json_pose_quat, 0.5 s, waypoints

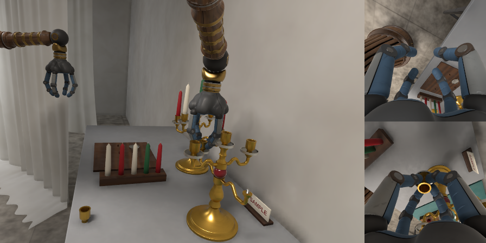R 678 -479 221, 0 1 -100, -23 -97 -1, 22, tips 0 -22 179, 19 -5 177, 5 20 178, -22 7 178. L 471 359 259, 0 0 -100, 66 75 0, 59, tips 0 40 179, 39 0 179, 0 -39 179, -39 0 179. Camera 93 -936 468, 69 68 -24, 71 -69 11
{"right": {"position": [0.678, -0.479, 0.221], "rotation": [0.003, -0.993, 0.115, 0.001], "gripper": 0.022, "thumb": [0.000, -0.022, 0.179], "index": [0.019, -0.005, 0.177], "middle": [0.005, 0.020, 0.178], "ring": [-0.022, 0.007, 0.178]}, "left": {"position": [0.471, 0.359, 0.259], "rotation": [0.002, 0.352, 0.936, -0.001], "gripper": 0.059, "thumb": [0.000, 0.040, 0.179], "index": [0.039, 0.000, 0.179], "middle": [0.000, -0.039, 0.179], "ring": [-0.039, 0.000, 0.179]}}

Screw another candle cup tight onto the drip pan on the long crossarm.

{"right": {"position": [0.677, -0.479, 0.222], "rotation": [0.003, -0.993, 0.117, 0.000], "gripper": 0.025, "thumb": [0.000, -0.024, 0.179], "index": [0.021, -0.005, 0.177], "middle": [0.006, 0.021, 0.178], "ring": [-0.024, 0.007, 0.179]}, "left": {"rotation": [0.002, 0.353, 0.936, -0.002], "thumb": [0.000, 0.041, 0.179]}}
